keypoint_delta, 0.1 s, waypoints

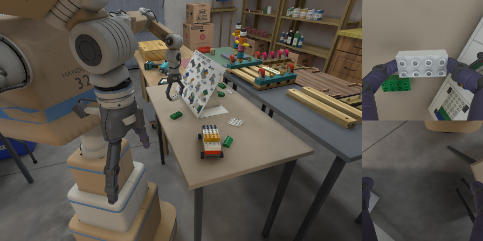R -109 297 297, 0 100 0, 25 0 97, 126, tips 0 -74 146, 0 74 147. L -50 526 1076, 0 100 0, 76 0 65, 57, tips 0 36 145, 0 -37 146. Base. Camera 604, -2 54 84, 100 3 0

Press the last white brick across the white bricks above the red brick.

R499500500501500500501499500i500500500 L532484417494500481504499515t500469490i500547481 B500500500
